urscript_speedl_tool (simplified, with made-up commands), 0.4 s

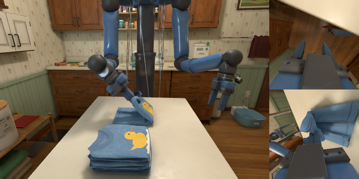R -6 254 578, 68 73 -6, -73 68 6, 5. L 385 297 609, -18 98 -7, -10 5 99, 60. Base. Camera 1180, 0 33 94, 100 1 0

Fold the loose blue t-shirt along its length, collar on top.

right: speedl(in_tool([-0.001, 0.050, 0.005, 0.16, 0.00, 0.00]), a=5)
right: rq_move(255)
left: speedl(in_tool([0.000, 0.000, 0.000, 0.00, 0.00, 0.00]), a=5)
left: rq_move(93)
set_base([0.000, 0.000, 0.000])
